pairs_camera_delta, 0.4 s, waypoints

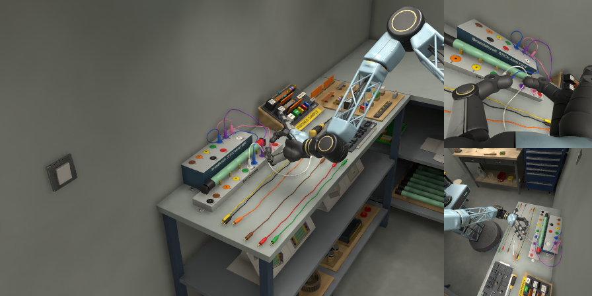R 177 -11 1794, -69 -4 73, 44 -82 37, 19, tips 0 -22 158, 30 125 157, 0 20 160, -30 124 157. Base. Camera 1099, -7 -85 -52

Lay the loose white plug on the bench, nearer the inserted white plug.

position x=+51 y=-38 z=+7 rotation rx=+6.0 ry=-6.0 rz=-25.4 grip=+1 thumb thumb_x=+0 thumb_y=+0 thumb_z=+0 index index_x=+0 index_y=+0 index_z=+0 middle middle_x=+0 middle_y=+0 middle_z=+0 ring ring_x=+0 ring_y=-1 ring_z=+1 | base forward=+0 left=+0 turn_left=+0.0
